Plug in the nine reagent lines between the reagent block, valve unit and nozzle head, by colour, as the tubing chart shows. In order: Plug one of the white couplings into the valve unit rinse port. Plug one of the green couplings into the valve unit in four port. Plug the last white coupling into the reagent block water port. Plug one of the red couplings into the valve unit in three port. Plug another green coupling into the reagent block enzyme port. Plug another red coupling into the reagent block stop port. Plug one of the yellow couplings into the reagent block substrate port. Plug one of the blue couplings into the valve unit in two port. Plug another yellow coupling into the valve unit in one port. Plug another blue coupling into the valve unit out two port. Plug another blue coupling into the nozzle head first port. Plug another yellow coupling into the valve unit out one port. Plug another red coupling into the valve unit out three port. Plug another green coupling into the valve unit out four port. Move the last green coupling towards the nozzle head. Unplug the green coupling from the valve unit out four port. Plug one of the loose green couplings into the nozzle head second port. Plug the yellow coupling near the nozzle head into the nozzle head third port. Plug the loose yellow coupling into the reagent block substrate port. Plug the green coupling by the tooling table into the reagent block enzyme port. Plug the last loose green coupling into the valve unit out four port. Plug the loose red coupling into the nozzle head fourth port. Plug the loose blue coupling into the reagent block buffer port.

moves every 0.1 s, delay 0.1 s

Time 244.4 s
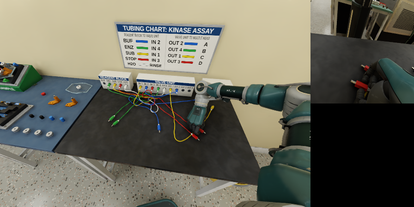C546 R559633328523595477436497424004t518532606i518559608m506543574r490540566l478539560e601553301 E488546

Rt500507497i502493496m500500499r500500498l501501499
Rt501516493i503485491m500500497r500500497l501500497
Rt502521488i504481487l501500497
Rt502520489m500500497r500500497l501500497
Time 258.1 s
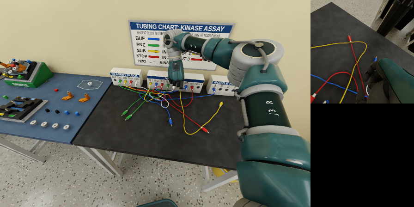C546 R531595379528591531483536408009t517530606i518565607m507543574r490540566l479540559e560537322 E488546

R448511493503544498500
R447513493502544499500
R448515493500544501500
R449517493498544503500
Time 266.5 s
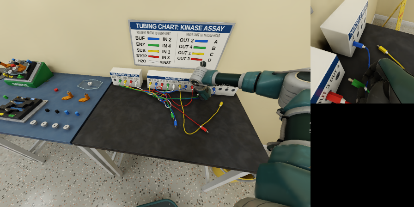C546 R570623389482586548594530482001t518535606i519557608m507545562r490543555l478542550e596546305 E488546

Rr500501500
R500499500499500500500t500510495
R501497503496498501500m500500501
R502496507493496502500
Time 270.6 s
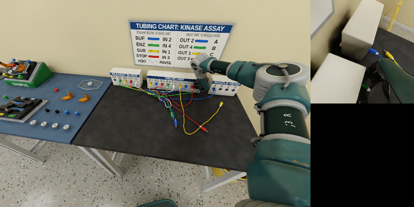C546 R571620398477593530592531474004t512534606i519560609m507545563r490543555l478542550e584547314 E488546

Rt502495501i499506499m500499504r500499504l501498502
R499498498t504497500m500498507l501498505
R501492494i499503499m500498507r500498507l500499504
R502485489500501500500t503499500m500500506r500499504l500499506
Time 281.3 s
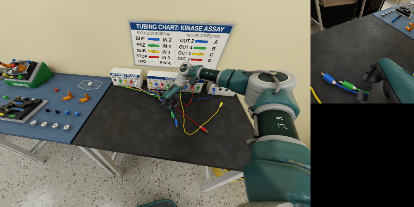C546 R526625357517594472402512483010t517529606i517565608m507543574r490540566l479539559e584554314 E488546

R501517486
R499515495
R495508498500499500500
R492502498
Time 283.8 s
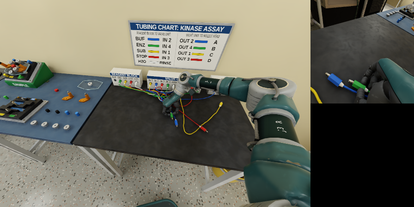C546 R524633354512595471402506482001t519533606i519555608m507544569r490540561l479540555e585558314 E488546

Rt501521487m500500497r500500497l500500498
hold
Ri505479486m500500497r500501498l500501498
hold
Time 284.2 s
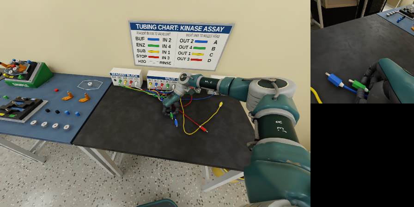C546 R524633354512595471402506482001t519533607i519556608m507544565r491540558l479540553e585558314 E488546

hold
R499497497t502521486m500501499r499501499l500501499
R500489497500499500500
R506477498500494499500
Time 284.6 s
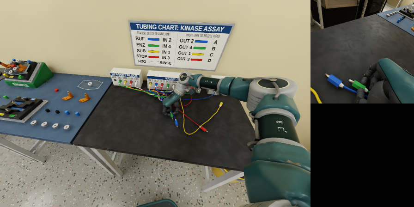C546 R525631354512595471402506481001t519534607i519555609m507544563r490541557l478542551e586557313 E488546

R514468499500486498500t501518489i504481487m500501499r500501499
R526466500500474497500t500514492i503485491l500500499e491483505
R536469500499464496500t501516490i504483489r500501499e486484508
R541473500500459495500t501518489i504481487r500501499e488485506
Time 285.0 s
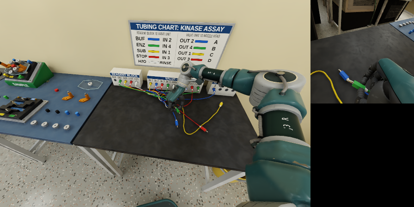C546 R535618354524594477415510449002t518534607i519555609m507545562r490542556l478542551e584551314 E488546

R543477500500458495500t502520487i504479485
R545479499501458495500t502522485i505478483
R545482499502458495500
R545486498503458495500t503522486
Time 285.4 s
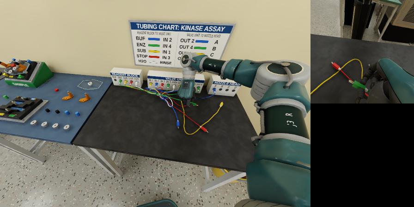C546 R555609355537593500461515409001t518534607i519555609m507545562r490543555l478542550e585545313 E488546

R545489498503458495500
R547493498503458496500
R547496498504458497500e531493474
R548499498504459498500e536495467
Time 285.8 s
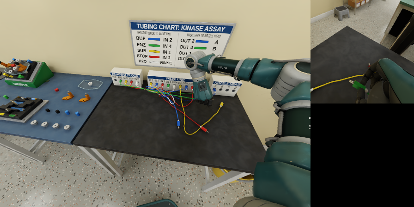C546 R573606357533590528522521405002t517533608i519555609m507545562r490543555l478542550e596541305 E488546

R550502498504459499500
R552506497505459500500
R552509497505459500500t503525482
R548511498504460501500t502522485i503485489
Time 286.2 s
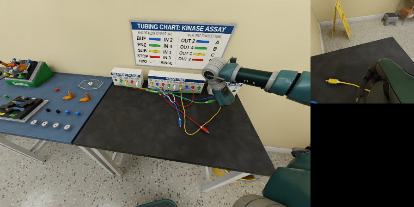C546 R593608358510588547571526435000t519539604i520548605m507545562r490543555l478542550e613545286 E488546

R537513503504462502500t502519488l500500501
R528516513504468502500
R515511513503481501500t502519487
Rt502520487
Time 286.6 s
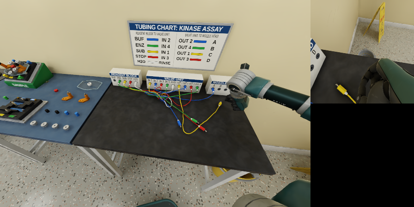C546 R604614362486586549591530472000t518540605i520548606m507545562r490543555l478542551e620553271 E488546

hold
R499499499t503518487i504485488l501500500
Rt502513491i502490492m500501498r500501498l500501498
R499499499500500500500t501508494i502494495
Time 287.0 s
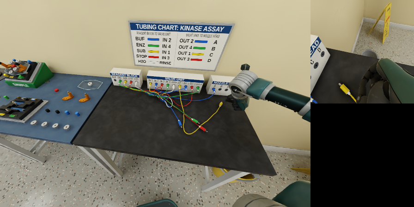C546 R604614362486586550591531473000t518540605i520548606m507546562r490543555l478542550e620553271 E488546

Rt501504497i501498498m500501497r500501498
R499499499t500498500i500503501r499501499l500501499
Rt500498500m500499501r499500501l500499501
R493497498500506499500t500497500i500505502m500498504r500500502l500499501
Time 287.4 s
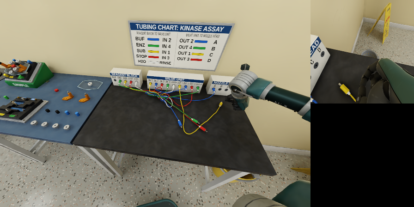C546 R604614362486586550591530473000t517538605i520551606m507546559r490544554l477543549e620553271 E488546

R484494497499514499500t500493501i500510502m500499505r500499503l501499503
R473491496497524498500t500490501i498514501m500496509r500498506l501498506
R466490495496533498500t500491502m499499510r500497509l501498506
R460492494495538498500t500496500m499500509
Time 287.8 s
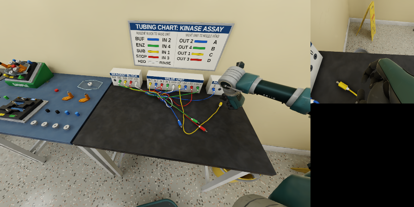C546 R595611361504587548578527444010t517528606i518565608m507542570r490541561l478540555e614548284 E488546

R458494494494540498500r500499505e462484550
R458497494494541499500l500500502
R458500494494542500500t500501500i500499500
R458504494494542502500r500500501
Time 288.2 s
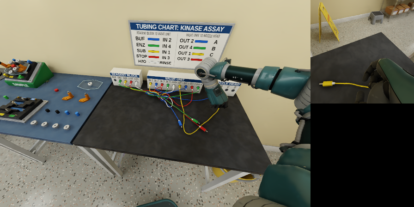C546 R579610358530590530533520408012t517528606i518566608m506544574r490540566l478540558e598543303 E488546

R458507494494542503500l501500501
R459511494495541503500t500501500i500499500
R459514494496541504500e479514517
R461516495497540505500l500499501e486514511
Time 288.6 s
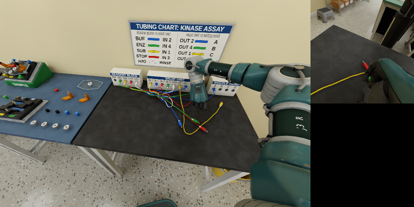C546 R562614355537593502474512404011t518529606i518565608m506544574r490540566l479540558e587548312 E488546

R464517495497538505500e493514505
R470516495498530504500
R478513497499522503500
R488508498500513503500
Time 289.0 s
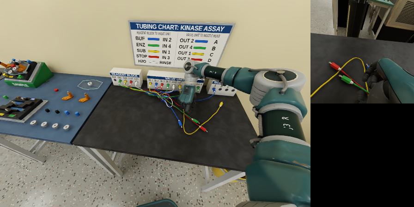C546 R549621353529594484435507424010t518529606i518565608m506544574r490540566l478539559e585553314 E488546

R495502498
R499500498
hold
hold
R507502492497500503500
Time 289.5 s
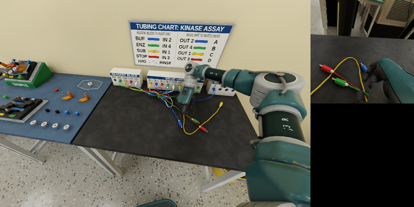C546 R548621353527595483431506427010t518529606i518565608m506544574r490540566l478539559e586553313 E488546

R517505483493500507500
R522512480491500509500
R519517482492500508500
R511519488495500505500
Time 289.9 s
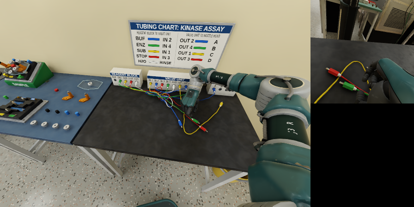C546 R554625346517595474432492427010t518529606i518565608m506544574r490540566l478539559e591558310 E488546

R503516495
R501510500
R503503503
R505500505
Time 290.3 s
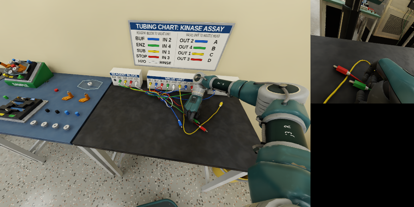C546 R557631345514595471432488428010t518529606i518565608m506544574r490540566l478539559e591560310 E488546

R505499505
R503500503502500497500
R500502500506499494500
R499504498509499492500
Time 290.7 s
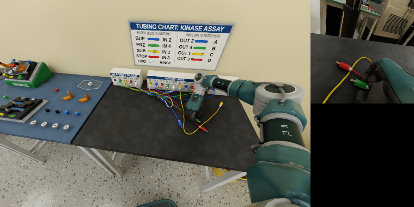C546 R559631347517595473432491428010t518529606i518565608m506544574r490540566l478539559e591560310 E488546

R498504497510500491500
R498503498507501494500
Ri499500500
hold
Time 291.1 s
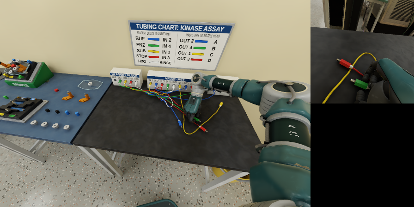C546 R558633347526595483431506427010t518529606i518564607m506544574r490540566l478539559e593558309 E488546

hold
hold
Rt500501500
R500502499t500505500i500496501
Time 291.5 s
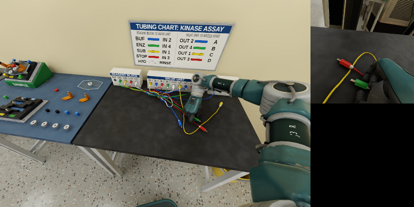C546 R559633347526595483432506427010t517529606i518564607m506544574r490540566l478539559e593558309 E488546

hold
R500502499500500499500
Rt500502500i500496501
Ri500496501
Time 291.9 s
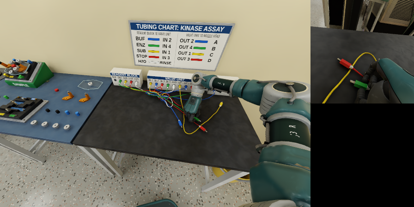C546 R559633347526595483432506427004t517534607i518561607m506544574r490540566l478539559e593558309 E488546

Rt500499499i500499500
Rt501508495i502491495m500500498r500500498l501500499
Rt502517490i503484490m500500497r500500497l501501497
Rt503520489i504481489m500500497r500500497
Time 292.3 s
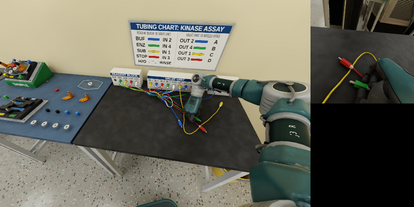C546 R559633347527595483432506427001t518535605i520559606m506544572r490540565l479539558e593558309 E488546

Rm500500497r500500497l501500497
Rm500500497r500500497l500500498
Rm500500497r500500497l500500498
Rt503520488m500500497r500500497l500501498
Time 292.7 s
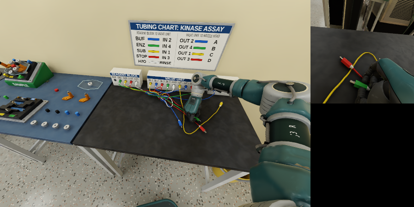C546 R559633347527595483432506427001t518535606i519558606m506544569r490540561l479540555e593558309 E488546

Ri504482490m500500497r500501497l500501498
hold
Ri504482489m500500497r500501498l500501498
hold
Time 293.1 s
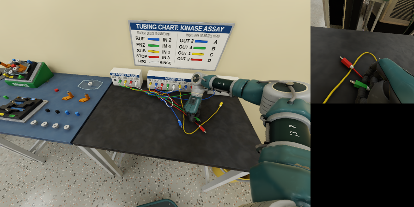C546 R559633347527595483432506427000t518536606i518558606m506544565r490541558l478541552e593558309 E488546

hold
R500495499m500501499r500501499
R500487499500499500500
R504475500501494499500t502518489i503483490m500501499
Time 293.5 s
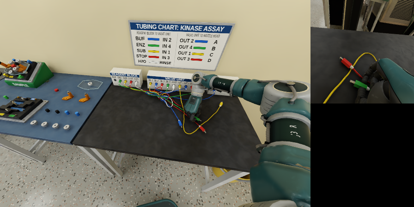C546 R559630347527595483432506427001t518536606i518558607m506545563r490542557l478541551e593557308 E488546

R510466501501487498500t502514492i503486493m500501499r499501498l500501499
R519462502502475497500t501510495i502490495m500501498e500480499
R527464504503464496500m500500499r500501499e500479499
R533468505503459495500t501512493i502488493r500501500e504482495
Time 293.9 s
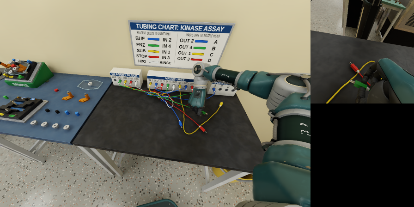C546 R567616349533594497461511409001t518536606i519558608m506546561r490543555l478542550e594549307 E488546

R534474505504459495500t502514491i502486491m500500501e510484489
R535480504504459496500t502516490i503484490
R537485503505459496500t503519489i504483489
R539491503505459497500t504522486i503482488
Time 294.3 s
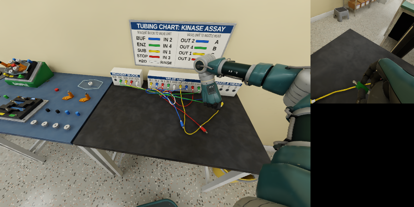C546 R581607353532592525521518404003t515533607i519557607m506546562r490543556l478543550e602544300 E488546

R539496504506459498500t506524484
R536501505506458500500t504516491i503486492
R533506506506458501500
R525508506505467501500t500499503i499500503m500498512r500497511l501497509
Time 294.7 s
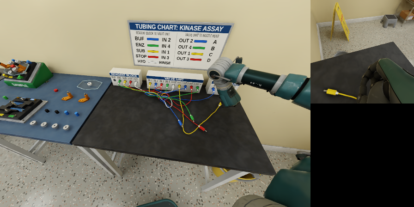C546 R596607357510589545572525435000t517542605i520551606m506546562r490543556l478543550e614547284 E488546

R512505502503483500500t501499501i500500501
Rt502508495i501492496m500499507r500499506l501498505
Rt503518488i503485489m500501498r500501498l500500498
Rt503517489m500500497r500500497l501500497
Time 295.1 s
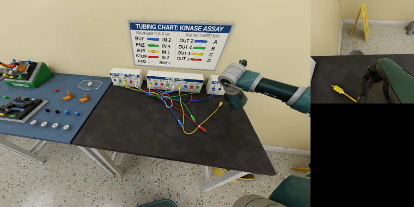C546 R599608358503588548581527447000t517541605i521550607m506544572r490541564l479539557e617550279 E488546

Rt503512493i501490493m500500497r500500497l501501498
Rt502507496i500494496m500500497r500500497l501501498
R499499499t502502499i501499499m500500497l500500498
Rt502500499i501501500m500500497r500500497l500500498
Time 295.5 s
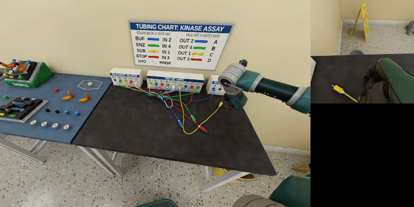C546 R599608358503587548580527447000t516541606i519551607m506544568r490541560l479540554e617550279 E488546

Rt501500499m500500497r500501497l500501498
Rm500501499r500501499l500501499
Rm500500501r500501501l500500501
Rm500500502
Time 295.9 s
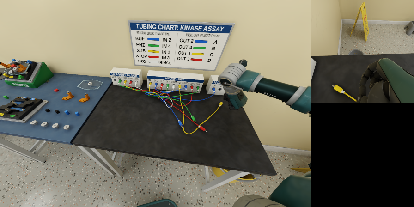C546 R599608358503587548580527447000t517540605i520552607m506544566r490542559l479541553e617550279 E488546

hold
Ri500499500m500500501r500500501l500500501
hold
hold
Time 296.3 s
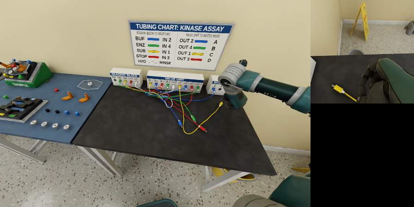C546 R599608358503587548580527447000t517540605i520552607m506544567r490542560l478541554e617550279 E488546

hold
R493498499499508499500t501502500
R486497500498517499500t501500500i499500500m500500501r500499501l501499501
R478498502497526499500t501494502i499506501m500500504r500500502l500500502
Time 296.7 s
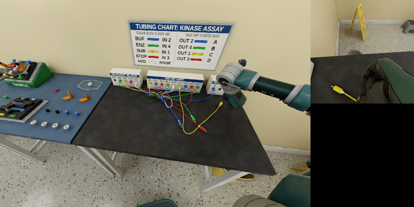C546 R596608358509588547574526438000t517540606i520552607m506544568r490541561l478540555e614548284 E488546

R474498502497533499500t500490501i499512501m500500506r500501503l500500503
R471499501496538500500t500490501i498512500m500500505r500501503l500500503
R470500501496539501500t500494501i498507500m500500503r500500502e466496539
R470503502496540501500t500498500e466496534
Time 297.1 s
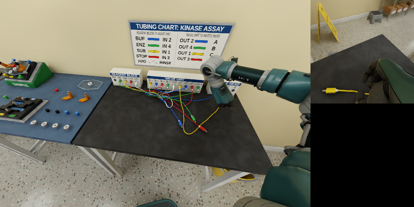C546 R586608358530590531532521408009t517530607i518565608m506544574r490542564l478540558e601545300 E488546

R470504502496540501500r500499501l500499501e467496529
R470506502497540502500t500500499
R471507502497540503500r500499501
R472509502497540504500r500499501
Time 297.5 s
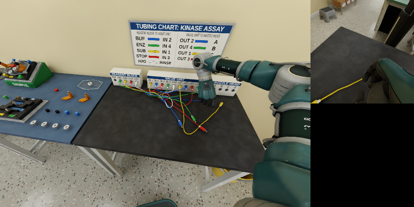C546 R573610359539592504474515405010t517530606i517565608m506544574r490541565l478539559e590546310 E488546

R471511502498540504500
R471513502499540504500
R472514502500540504500
R475514502500537504500
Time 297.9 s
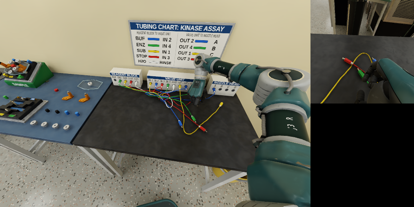C546 R561616359529594481424510435010t517530606i517565608m506544574r490540566l478539559e587552313 E488546

R478514501501533504500
R482512500501526503500
R487508499501519502500
R494504499501510502500
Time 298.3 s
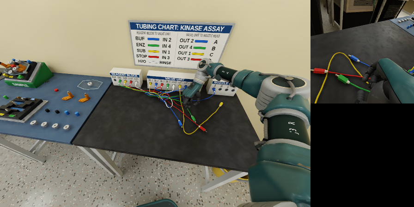C546 R552621360516594471405507470010t517530606i517565608m506544574r490540566l478539559e591555310 E488546

R498501499501503501500
hold
hold
hold
hold
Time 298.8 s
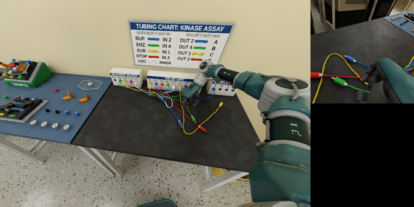C546 R552621360515595471404506472010t517530606i517565608m506544574r490540566l478539559e591556309 E488546

R500499498
hold
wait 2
R503502485499500506500
R507506472497501511500
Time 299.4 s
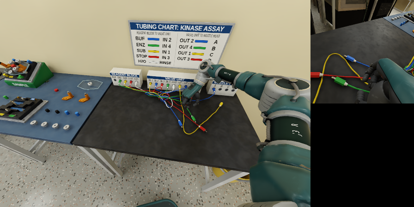C546 R552621359514595472404506472010t517530606i517565608m506544574r490540566l478539559e594556308 E488546

R510513469497502512500
R507518475498501511500
R502518485
R500514494499500502500
